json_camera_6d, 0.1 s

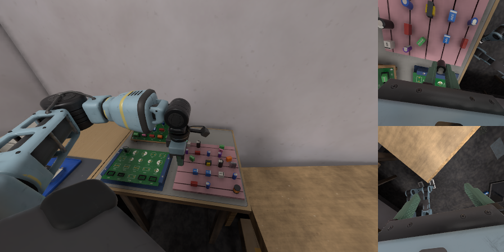R 424 259 71, 0 81 59, 85 31 -43, 110. L -31 131 489, 0 80 60, -14 59 -80, 20. Base. Head 32 36. Camera 470, 0 -81 -59
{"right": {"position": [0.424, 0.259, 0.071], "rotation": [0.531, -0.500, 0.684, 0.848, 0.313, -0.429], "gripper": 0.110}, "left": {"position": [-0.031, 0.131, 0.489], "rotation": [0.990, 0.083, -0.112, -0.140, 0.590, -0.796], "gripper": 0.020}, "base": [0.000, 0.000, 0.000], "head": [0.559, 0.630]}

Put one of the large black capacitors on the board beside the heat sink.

{"right": {"position": [0.423, 0.259, 0.071], "rotation": [0.531, -0.500, 0.684, 0.848, 0.312, -0.429], "gripper": 0.110}, "left": {"position": [-0.061, 0.111, 0.490], "rotation": [0.990, 0.084, -0.111, -0.139, 0.588, -0.797], "gripper": 0.011}, "base": [0.000, 0.000, 0.000], "head": [0.557, 0.630]}
